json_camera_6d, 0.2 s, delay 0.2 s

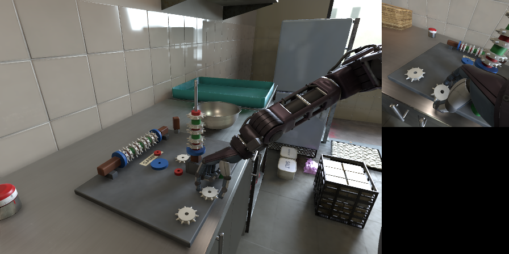R 46 152 513, -20 98 -1, -89 -18 42, 29, tips 13 10 105, 12 68 106, 5 37 62, -8 34 56, -18 33 50. Base. Camera 372, -1 -92 -40
{"arm": {"position": [0.046, 0.152, 0.513], "rotation": [-0.410, -0.096, -0.907, -0.889, -0.179, 0.421], "gripper": 0.029, "thumb": [0.013, 0.010, 0.105], "index": [0.012, 0.068, 0.106], "middle": [0.005, 0.037, 0.062], "ring": [-0.008, 0.034, 0.056], "little": [-0.018, 0.033, 0.050]}, "base": [0.000, 0.000, 0.000]}

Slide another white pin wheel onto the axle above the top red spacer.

{"arm": {"position": [0.046, 0.154, 0.514], "rotation": [-0.411, -0.096, -0.907, -0.889, -0.180, 0.421], "gripper": 0.029, "thumb": [0.013, 0.010, 0.105], "index": [0.013, 0.068, 0.105], "middle": [0.005, 0.037, 0.062], "ring": [-0.008, 0.034, 0.056], "little": [-0.018, 0.033, 0.049]}, "base": [0.000, 0.000, 0.000]}
